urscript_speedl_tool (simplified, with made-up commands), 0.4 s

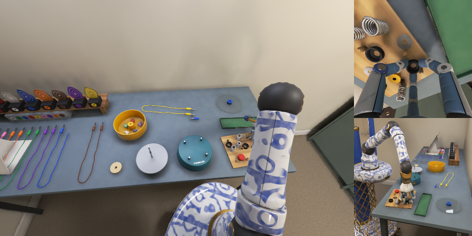R 437 727 433, -1 100 1, 85 1 53, 26, tips 0 -20 146, 19 10 146, -18 11 147. Base. Head 19 52. Camera 753, 0 79 61, 100 0 0

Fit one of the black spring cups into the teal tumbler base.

speedl(in_tool([0.003, -0.008, -0.052, 0.00, 0.00, 0.00]), a=5)
rq_move(235)
set_thumb([0.000, 0.000, 0.000])
set_index([0.000, 0.000, 0.000])
set_middle([0.000, 0.000, 0.000])
set_base([0.000, 0.000, 0.000])
set_head([0.00, 0.00])
